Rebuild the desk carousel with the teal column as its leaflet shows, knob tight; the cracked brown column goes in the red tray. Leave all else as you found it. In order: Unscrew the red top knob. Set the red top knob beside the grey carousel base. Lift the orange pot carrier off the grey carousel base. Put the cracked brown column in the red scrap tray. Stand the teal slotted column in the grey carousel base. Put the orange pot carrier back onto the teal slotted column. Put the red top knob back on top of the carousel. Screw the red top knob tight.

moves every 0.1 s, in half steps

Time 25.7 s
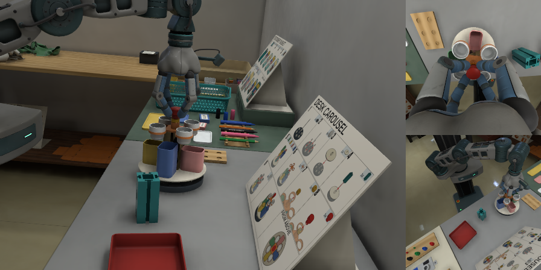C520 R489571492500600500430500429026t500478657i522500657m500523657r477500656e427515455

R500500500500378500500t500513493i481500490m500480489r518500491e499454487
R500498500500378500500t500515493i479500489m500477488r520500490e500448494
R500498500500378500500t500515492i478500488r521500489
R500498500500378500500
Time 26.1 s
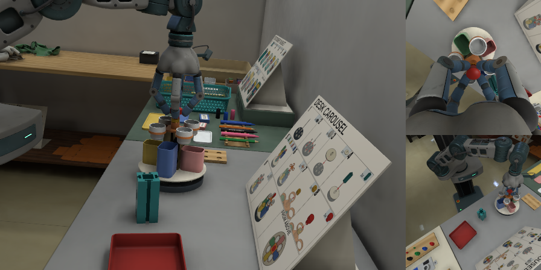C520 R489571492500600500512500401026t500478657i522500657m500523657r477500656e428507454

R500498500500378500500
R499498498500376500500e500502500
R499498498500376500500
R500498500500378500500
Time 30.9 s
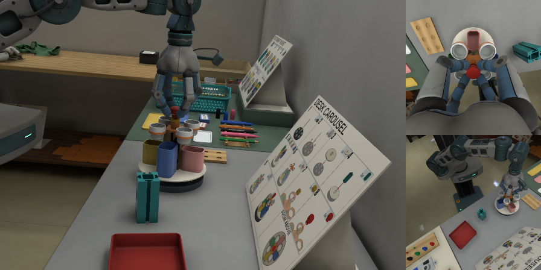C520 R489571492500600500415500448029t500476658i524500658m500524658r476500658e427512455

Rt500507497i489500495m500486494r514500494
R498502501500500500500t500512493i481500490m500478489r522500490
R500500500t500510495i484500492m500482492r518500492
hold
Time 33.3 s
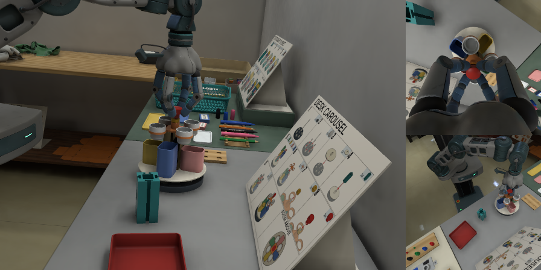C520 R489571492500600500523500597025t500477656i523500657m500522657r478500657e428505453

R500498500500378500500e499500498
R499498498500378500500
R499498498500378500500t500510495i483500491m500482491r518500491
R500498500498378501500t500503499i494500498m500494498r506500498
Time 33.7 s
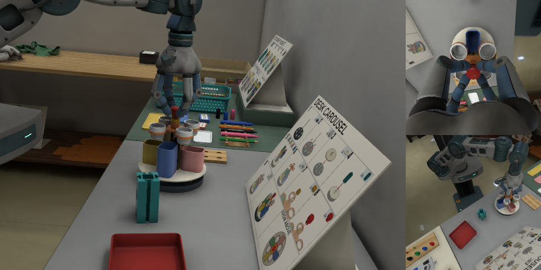C520 R489571492500600500438500579026t500477656i523500657m500522657r478500657e428505453

R500498500500386500500t500499500i501500500m500501500r499500500e500502500
R500498500499428498500t500497500i503500500m500503500r497500500
R500498500499480498500t500496500i504500500m500504500r496500500
R500500500500546500500
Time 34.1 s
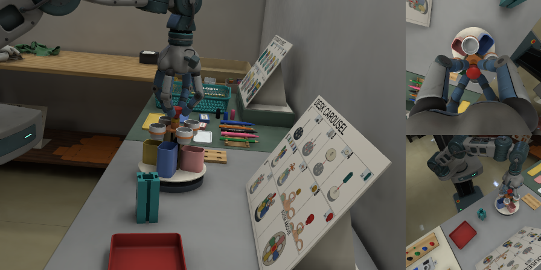C520 R489571492500600500407500537032t500474656i526500657m500525658r475500657e428505454

R500500500500596500500m500504500r496500500
R499500498500618500500t500499500i502500500
R498500501500622500500t500498501i502500500r497500500e498508501
R500500500500622500500
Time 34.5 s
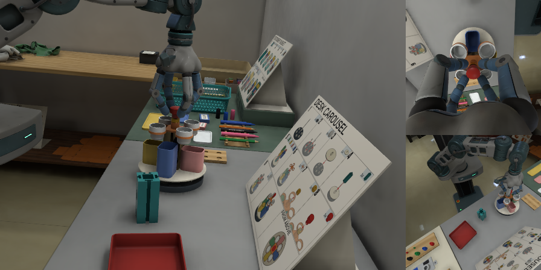C520 R489571492500600500460500592038t500472657i528500657m500529658r471500658e427505453

R500500500500622500500m500501500
R500500500500622500500i501500500
R500500500501622502500
R500500500501622502500
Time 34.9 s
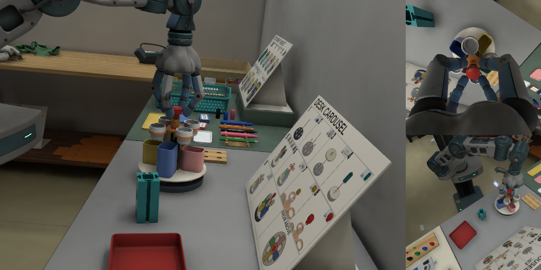C520 R489571492500600500536500593040t500471658i530500657m500530658r470500658e428506454

R502502499500622500500
R500500500500622500500e499504498
R500498500502622499500
R499500498502622499500
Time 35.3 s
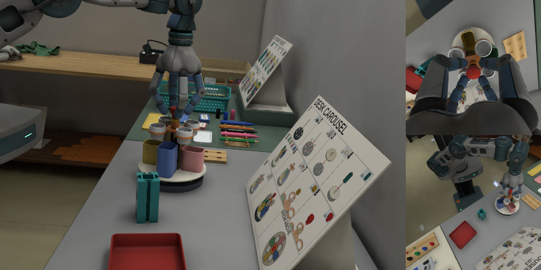C520 R489571492500600500598500519040t500471658i530500657m500530658r470500658e428506454

R499500498500622500500e500502500
R500500500500622500500
R500500500500622500500
R500500500500622500500
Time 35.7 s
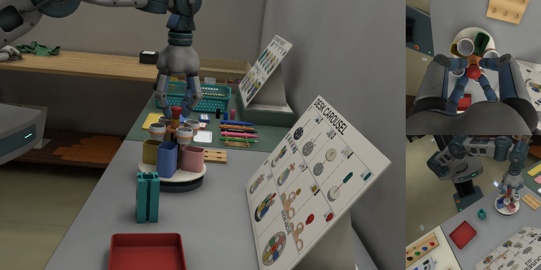C520 R489571492500600500583500444040t500471658i530500657m500530658r470500658e427506454

R500500500500622500500
R500500500500622500500
R500500500502622499500e501506497
R500500500502622499500
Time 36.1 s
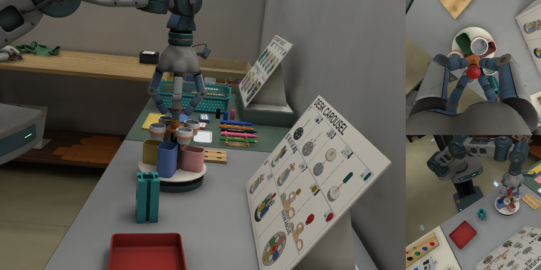C520 R489571492500600500496500400040t500471658i530500657m500530658r470500658e428506453

R500500500500618500500t500505500i496500500m500495500r505500500e497506499
R500498500500592500500
R500500500500564500500t500505500i496500500m500495500r505500500
R500498500500552500500t500505500i496500500m500494500r505500500e501508502
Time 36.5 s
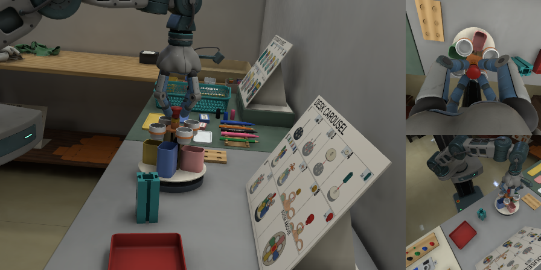C520 R489571492500600500434500425031t500475658i526500657m500525658r474500658e427507453

R500500500500548500500t500503500i496500500m500495500r505500500e500538511
R500500500500544500500t500500499i496500501m500499500r505500500
R499502498500530500500t500504498i497500499m500495498r504500498
R500502500500506500500t500510496i489500495m500486494r513500494
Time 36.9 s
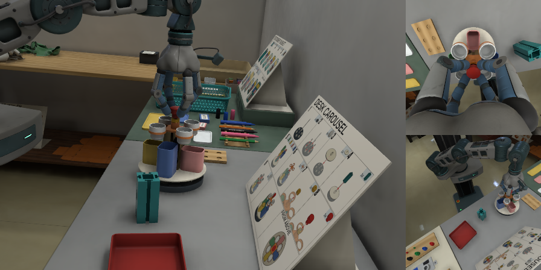C520 R489571492500600500414500449029t500476658i524500658m500524658r477500658e427514455

R500502500500456500500t500516493i480500489m500477488r521500488e500498504
R500500500500408500500t500517492i477500487m500474486r525500486
R499500498500384500500
R500500500500378500500r524500487e503444486
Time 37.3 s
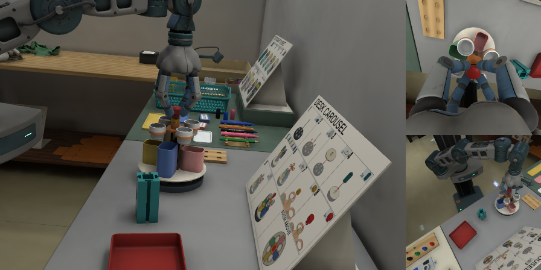C520 R489571492500600500443500418025t500478657i523500657m500523658r478500657e427514454

R500500500500378500500
R500500500500378500500
R500500500500376500500
R500500500500376500500
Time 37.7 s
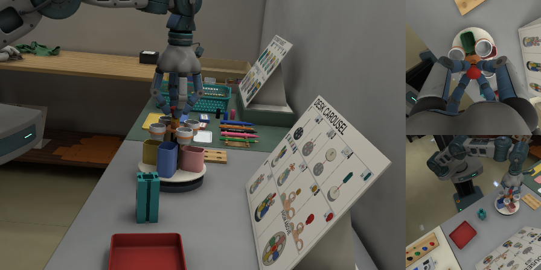C520 R489571492500600500540500408025t500478657i522500657m500523658r478500657e428507453

R500500500500378500500
R500500500500378500500
R500500500500378500500
R500500500500378500500
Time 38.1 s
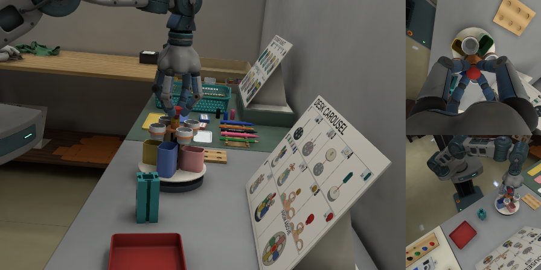C520 R489571492500600500597500474025t500478657i522500657m500523658r478500657e428506453

R500500500500378500500
R500500500500378500500
R500500500500376500500e500504500
R500500500500376500500
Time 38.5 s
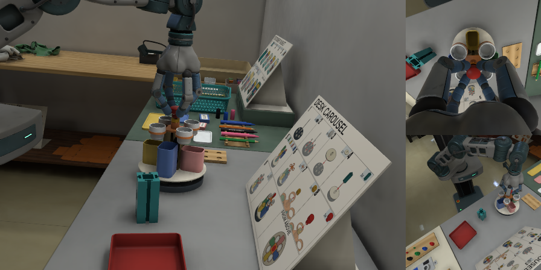C520 R489571492500600500580500560025t500478657i523500657m500523658r478500657e428505453

R500500500500378500500
R500498500500378500500
R498498501499378498500
R498498501499378498500
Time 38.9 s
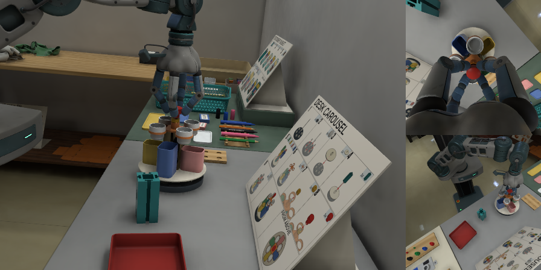C520 R489571492500600500503500600025t500478657i522500657m500523658r478500657e428505453

R498496501500378500500e500498500
R500496500500378500500
R500496500500378500500
R500496500500382500500
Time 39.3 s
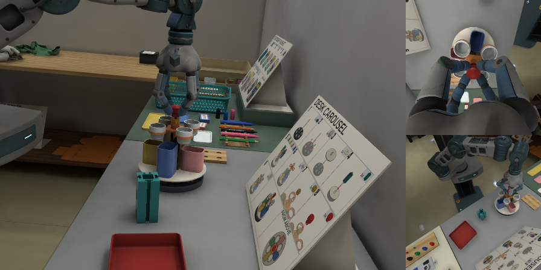C520 R489570492500600500424500565025t500478657i522500657m500523658r478500657e428505453

R500498500500422500500
R500500500499470498500
hold
Rt500514494i480500490m500477488r521500489
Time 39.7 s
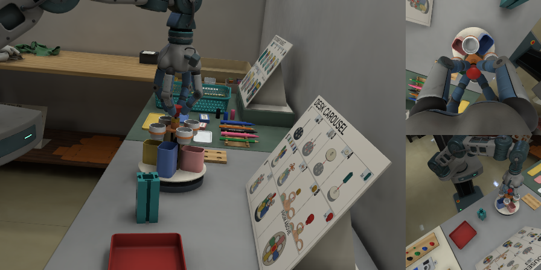C520 R489570492500600500406500535025t500478657i522500657m500523658r478500657e428504453

R500498500500502500500t500511496i485500493m500482491r517500492
R495484504500514500500
R492472512500532500500i484500492
R484480526500560500500t500512494i483500491m500480490r518500490
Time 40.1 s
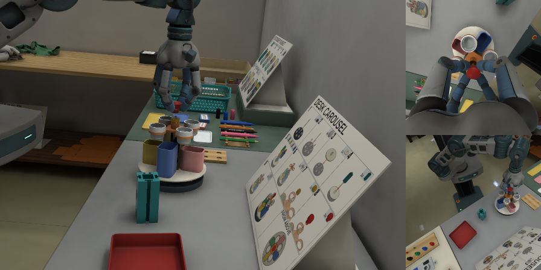C520 R488567493500600500411500545026t500478658i523500657m500523658r478500657e427503454

R479496534500586500500t500514494i481500490m499478489r521500489e495508519
R475506540501602502500t500515493i478500488m499476487r523500488e495512515
R475508540501606502500t500516492m499475486r524500487e498510516
R477508539500606500500e493502520
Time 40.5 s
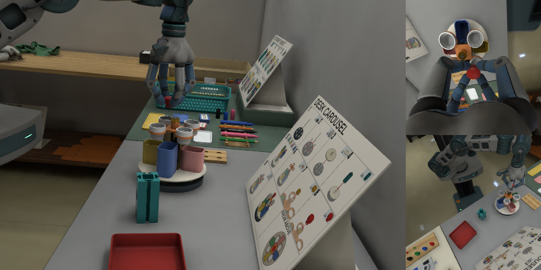C520 R483567501500600500460500592025t500478657i523500657m500523658r478500657e426504457

R476508542500606500500
R474508543500606500500
R475508540500608500500
R475512540501608502500
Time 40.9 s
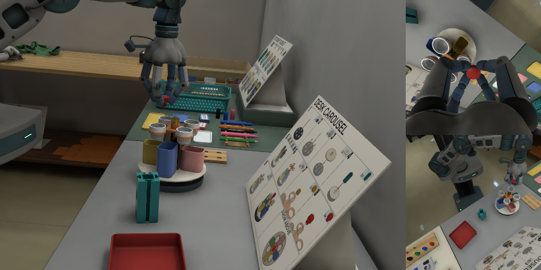C520 R479569508500600500527500596025t500478657i523500657m500523658r478500657e424505462

R475514540503606501500
R477520539502606499500e495512519
R475528540500606500500e494518522
R475544540500606500500e494520524
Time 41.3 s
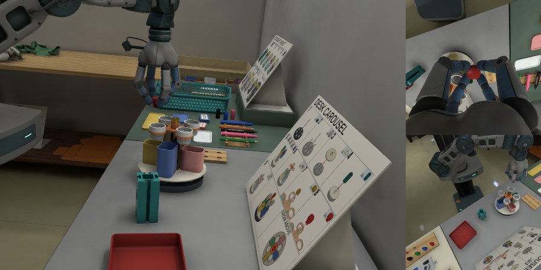C520 R473573518500600500592500540025t500478657i523500657m500523658r478500657e423507466

R477560539500602500500e497524525
R481582529500580500500e497536520
R488596520502552499500
R497604508502526499500
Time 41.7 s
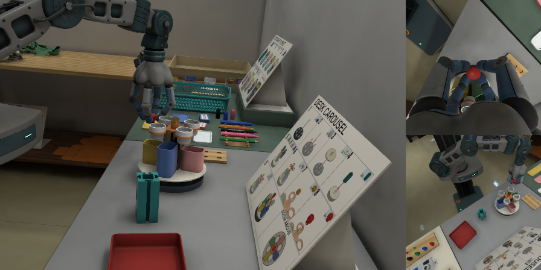C520 R469590525500600499598500482025t500478657i523500657m500523658r478500657e423514471

R499606503
R500596500e505542507
R499580498e505540507
R501556497e503528503
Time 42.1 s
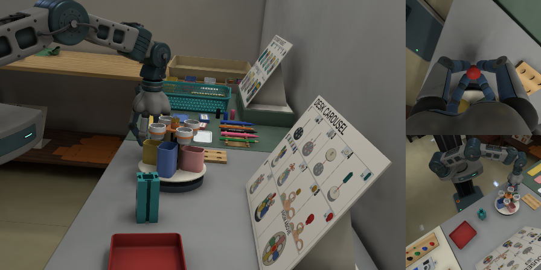C520 R469610525500600499598500479025t500478657i523500657m500523658r478500657e424523473

R502536499e503520503
R500518500t500513494i480500489m499477488r521500489
Rt500510496i484500492m499482491r517500492
Rt500512495i482500491m499479490r519500490
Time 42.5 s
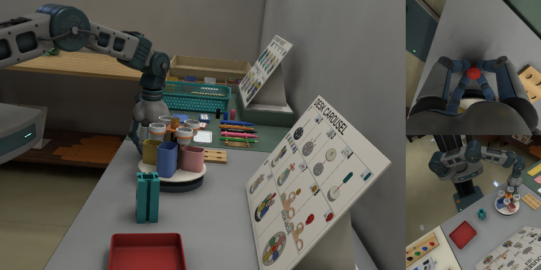C520 R469614525500600500598500479026t500478657i523500657m500523658r478500657e425525474

Rt500514494i479500489m499477488r522500489
Rt500512495i482500491m499480490r519500491
Rt500504498i493500497m500492497r507500497
R500506500t500499500i501500500m500501500r499500500
Rt500497500i503500500m500503500r497500500
R499504498t500495500i505500500m500505500r495500500
R499482498t500491500i509500500m500508500r492500500
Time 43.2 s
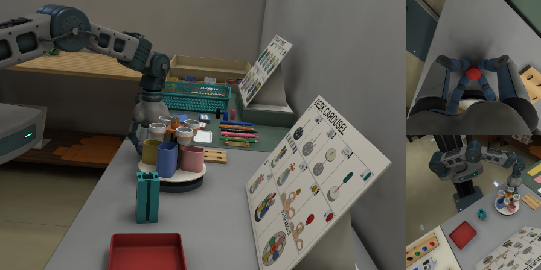C520 R469615525500600500598500479034t500474657i527500657m500527658r474500657e425525474

R500452500t500496500i504500500m500504500r496500500
R498424501t500499500i500500501m500501499r499500500
R500404500t500502500i498500500
R500394500m500499500e491458488
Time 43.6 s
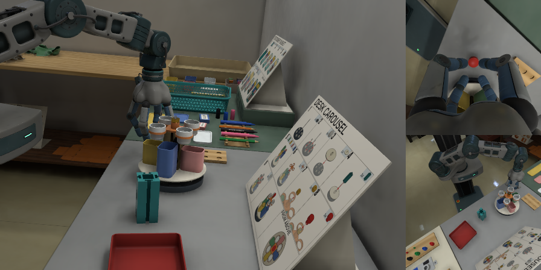C520 R469600525500600500598500479039t500471657i529500657m500529657r471500657e423518472

R501392497m500499500e493460488
R506394489e496462484
R515398477
R529414454
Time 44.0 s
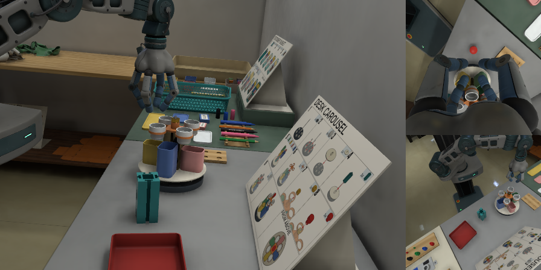C520 R471576522500600501598500479038t500471657i529500657m500529657r471500657e422509469

R541434435
R550458418
R554476412
R554488412e519484460
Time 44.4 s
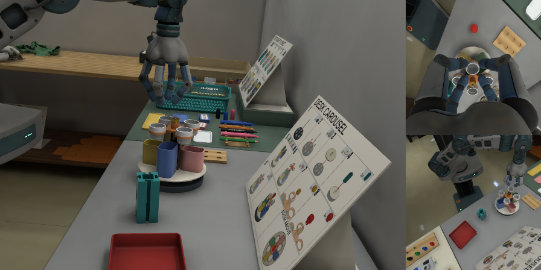C520 R480568507500600500598500479038t500471657i529500657m500529657r471500657e425505460

R550492418
R540496437
R527498455
R513498478
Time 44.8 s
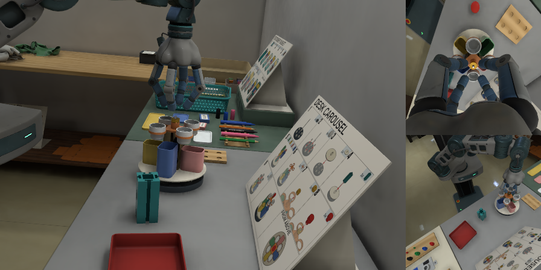C520 R489567492500600500598500479038t500471657i529500657m500529657r471500657e428503454

hold
R500500500
hold
hold
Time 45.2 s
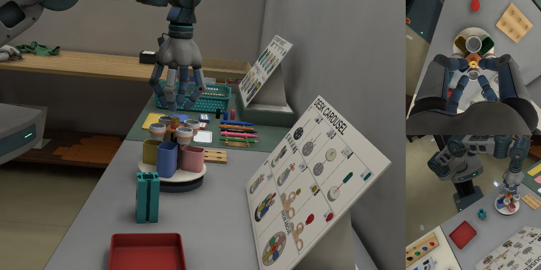C520 R489567492500600500598500479038t500471657i529500657m500529657r471500657e428503453

hold
R500516500t500501500i499500500m500499500r502500500
R500534500t500504499i494500498m500494498r507500498
R500546500t500501500i499500500m500499500r502500500
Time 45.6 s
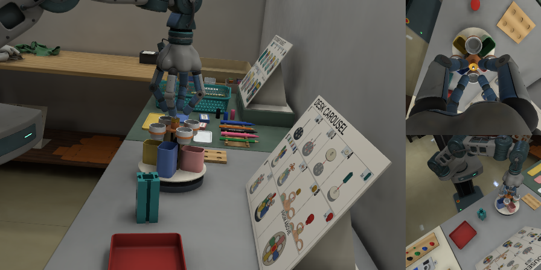C520 R489571492500600500598500479033t500473657i526500656m500526657r475500657e428504453

R500550500t500504499i495500498m500494498r505500498
R499542498t500501500i501500500m500500501r501500500
R500530500t500503499i496500499m500495499r505500499
R500516500t500503501i499500502m500498502r502500502e497512499
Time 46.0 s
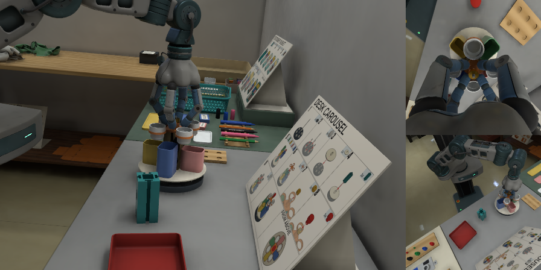C520 R489579492500600500598500479028t500476656i524500656m500523656r478500656e428506454

R500506500m500497501r502500501
Rt500503501i498500501m500497501r503500501
R500500500t500505500i496500500m500495500r505500500
Rt500505500i495500500m500495500
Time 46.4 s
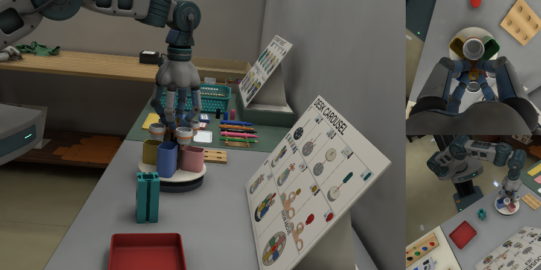C520 R489580492500600500598500479020t500480658i521500657m500519658r481500658e428507454

Rt500505500i496500500m500495500r505500500
Rt500500499i495500501m500500499r500500499
Rt500504498i496500498m500494497r505500497
Rt500507497i492500496m500490495r510500495
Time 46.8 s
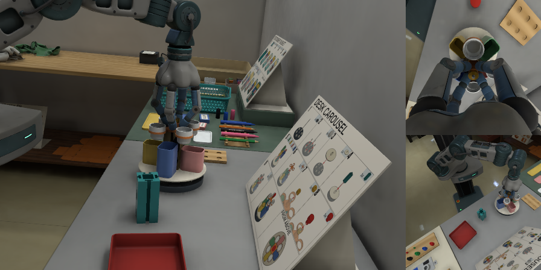C520 R489579492500600500598500479019t500481658i519500658m500519658r481500658e428507454

Rt500509496i489500493m500486493r514500493
Rt500506497i493500496m500490496r510500496
R500498500t500507497i491500496m500489495r511500496
R500486500t500509496i487500494m500485493r514500493
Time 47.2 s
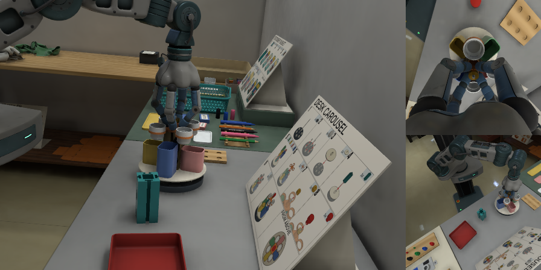C520 R489579492500600500598500479017t500482657i519500657m500518658r482500658e428507454

R500472500t500510495i486500493m500484492r515500492
R500452500m500483492r516500492
R500438500i485500492m500483491r516500492
R500436500t500511494i483500491m500481490r518500490
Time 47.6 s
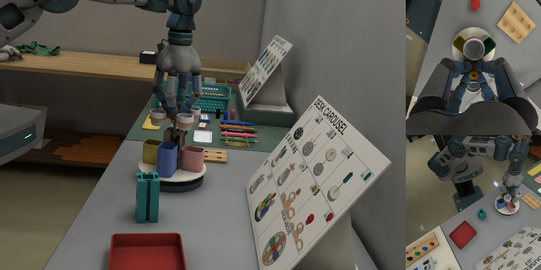C520 R489569492500600500598500479016t500483657i519500657m500518657r483500657e428504453

R501446497t500513494i481500490m500479489r520500489
R511466483500494500500t500513493i481500489m500478488e505482491
R520486464500486500500e509488484
R534500439500476500500
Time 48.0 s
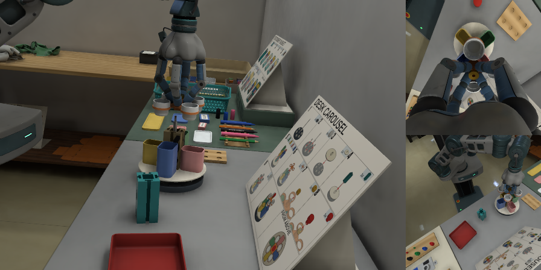C520 R491563488500600500599500484016t500483657i518500657m500518657r483500657e428500451

R546504420500468500500
R553506406500464500500
R554514402500464500500e530506462
R552528407500464500500e529508465
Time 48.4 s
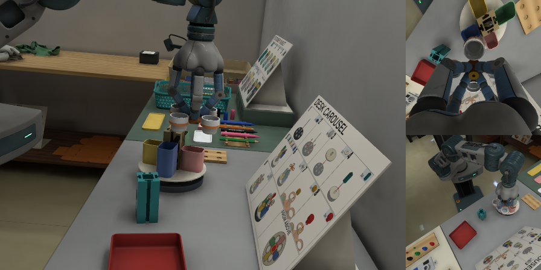C520 R501564469500600500600500509016t500483657i518500657m500518657r483500657e434502444

R549546416500466500500
R538570433500474500500
R529590452499482498500
R515604473499490498500
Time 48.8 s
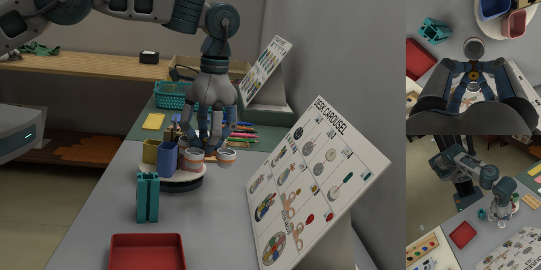C520 R509578454499600501596500529016t500483657i518500657m500518657r483500657e440508438

R505610490
R501608497e509546501
R498602501e510548503
R498582501499500498500
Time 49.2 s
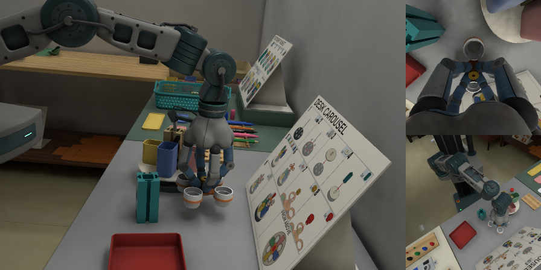C520 R510601453499600501595501530016t500483657i518500657m500518657r483500657e443517437

R499560503
R499540503
R500528500t500512494m499478488r521501488
R500514500
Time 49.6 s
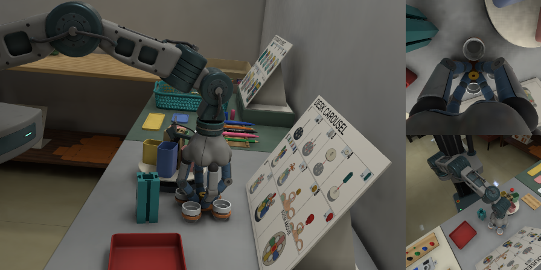C520 R510612453500600500595500531016t500483657i518500657m500518657r483500657e444521438

hold
R498500501
hold
Rt500509495i485501492m499483491r516501491
R500500500t500503499i495500498m500494498r505500498
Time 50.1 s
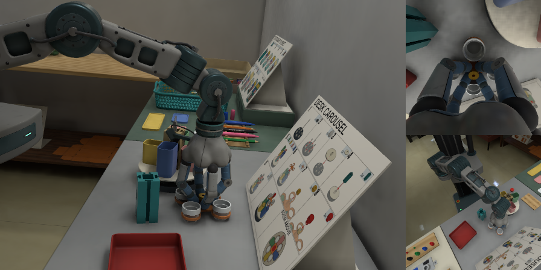C520 R510612453500600500595500530016t500482657i519500657m500518657r483500657e444522438

R500502500t500499500i501500500m500501500r499500500
Rt500497500i503500500m500503500r497500500
R500496500t500495500i505500500m500505500r495500500
R500476500t500490500i510500500m500511500r489500500
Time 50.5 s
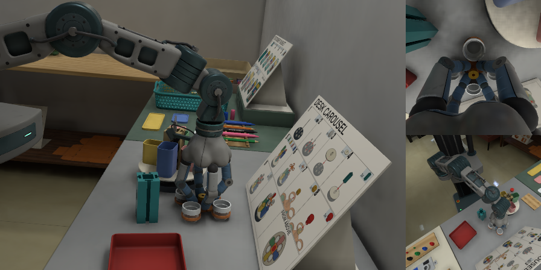C520 R510612453500600500595500530022t500479657i522500657m500521658r480500657e444521438

R500448500t500494500i507500500m500507500r492500500
R500420500500506500500t500485500i516500500m500515500r484500500e486466497
R500400500500512500500t500487500m500513500r486500500e486462497
R501392502500516500500e484460498
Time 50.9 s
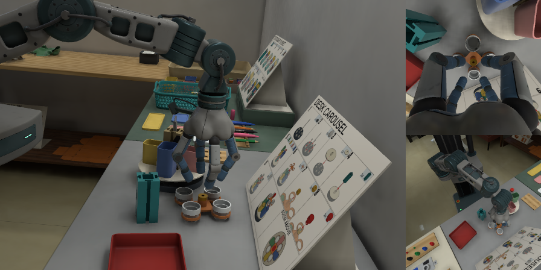C520 R510593453501600500597499525055t500462657i538500657m500537658r463500658e441515438

R498390505500520500500
R487398522499526503500
R477408541499528503500t500499500
R462436568500528500500
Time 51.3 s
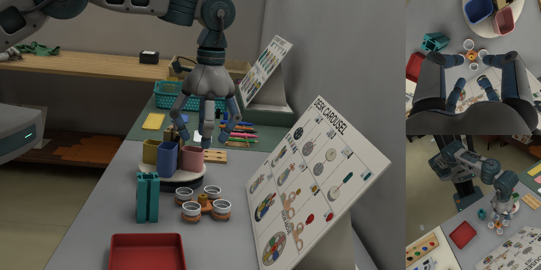C520 R508575457500600500600500509061t500460657i540500657m500540658r460500658e438505439

R452464585500526500500
R447484594501524502500
R447492594501522502500
R450494591501522502500
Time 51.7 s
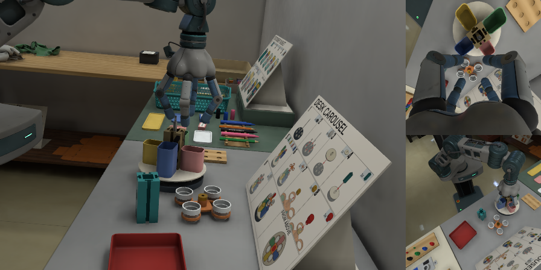C520 R496570479500600500599500489061t500459657i540500657m500540658r460500658e431500447

R452494585500520500500
R463496566500514500500e486504529
R474498544501510502500
R488498520
